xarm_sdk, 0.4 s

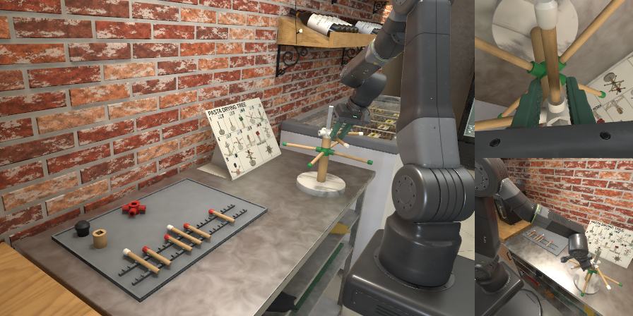R 418 -421 235, 42 -15 -89, 63 76 17, 26. Base. Camera 18 759 577, 54 -76 -35, -81 -59 5
arm.set_servo_cartesian([418.4, -421.5, 235.2, 169.3, 24.6, 135.7])
arm.set_gripper_position(198)
base.move(0.0, 0.0, 0.0)

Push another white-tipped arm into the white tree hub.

arm.set_servo_cartesian([407.8, -408.5, 265.0, 174.2, 25.1, 145.4])
base.move(-0.2, -0.2, 0.0)
